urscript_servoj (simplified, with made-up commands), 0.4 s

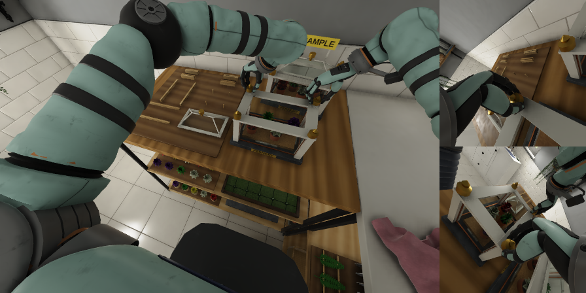R joints 87 34 -44 46 136 -109 -34, 627 -115 149, 0 -1 -100, -13 99 -1, 17, tips 12 24 104, 18 55 105, 3 52 104. L joints 115 29 -105 64 120 -108 151, 635 104 149, 0 1 -100, -50 -87 -1, 18, tips 14 -25 104, 20 -55 105, 6 -56 106. Torso joints 205. Base. Head 20 47. Camera 159 27 493, 50 24 -83, 34 -94 -6
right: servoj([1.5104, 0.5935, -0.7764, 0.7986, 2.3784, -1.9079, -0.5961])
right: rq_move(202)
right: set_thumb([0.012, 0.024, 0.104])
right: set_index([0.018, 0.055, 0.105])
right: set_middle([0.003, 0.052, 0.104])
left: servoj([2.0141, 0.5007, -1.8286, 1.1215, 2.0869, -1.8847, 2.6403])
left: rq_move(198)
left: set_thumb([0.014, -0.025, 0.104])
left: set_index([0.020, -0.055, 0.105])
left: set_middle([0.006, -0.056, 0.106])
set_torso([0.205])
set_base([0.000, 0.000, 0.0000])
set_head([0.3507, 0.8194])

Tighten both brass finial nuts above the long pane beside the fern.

right: servoj([1.3980, 0.8488, -0.8997, 1.4002, 1.8303, -1.3371, 0.2723])
right: rq_move(249)
right: set_thumb([0.014, 0.035, 0.102])
right: set_index([0.018, 0.049, 0.103])
right: set_middle([0.003, 0.051, 0.104])
left: servoj([1.8817, 0.7984, -1.6219, 1.5005, 1.5898, -1.4261, 1.8721])
left: rq_move(247)
left: set_thumb([0.013, -0.033, 0.102])
left: set_index([0.019, -0.052, 0.104])
left: set_middle([0.005, -0.051, 0.104])
set_base([0.000, 0.000, 0.0001])
set_head([0.3484, 0.8197])
